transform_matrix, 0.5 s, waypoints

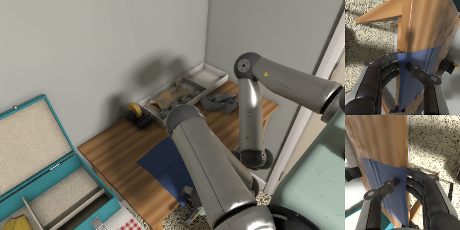R 414 -155 4, 65 1 -76, -76 -1 -65, 9, tips 0 -15 144, 23 10 145, 0 11 145, -23 11 145. L 406 60 3, 67 2 -74, 74 1 67, 11, tips 0 16 144, 23 -13 146, 0 -13 146, -23 -14 146. Base. Camera 96 406 886, 53 -49 -69, -70 -72 -3
right matrix: 0.020 -0.759 0.650 0.414 -1.000 -0.015 0.013 -0.155 -0.001 -0.650 -0.760 0.004; gripper: 0.009; thumb: 0.000 -0.015 0.144; index: 0.023 0.010 0.145; middle: 0.000 0.011 0.145; ring: -0.023 0.011 0.145
left matrix: -0.019 0.742 0.670 0.406 1.000 0.006 0.022 0.060 0.012 0.671 -0.742 0.003; gripper: 0.011; thumb: 0.000 0.016 0.144; index: 0.023 -0.013 0.146; middle: 0.000 -0.013 0.146; ring: -0.023 -0.014 0.146
base: 0.000 0.000 0.000

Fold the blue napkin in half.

right matrix: 0.017 -0.818 0.574 0.411 -1.000 -0.012 0.013 -0.156 -0.004 -0.574 -0.819 0.006; gripper: 0.000; thumb: 0.000 -0.009 0.142; index: 0.023 0.008 0.145; middle: 0.000 0.009 0.145; ring: -0.023 0.009 0.145
left matrix: -0.020 0.802 0.597 0.403 1.000 0.011 0.019 0.060 0.009 0.598 -0.802 0.005; gripper: 0.000; thumb: 0.000 0.010 0.143; index: 0.023 -0.011 0.146; middle: 0.000 -0.011 0.146; ring: -0.023 -0.012 0.146
base: 0.001 0.000 0.000
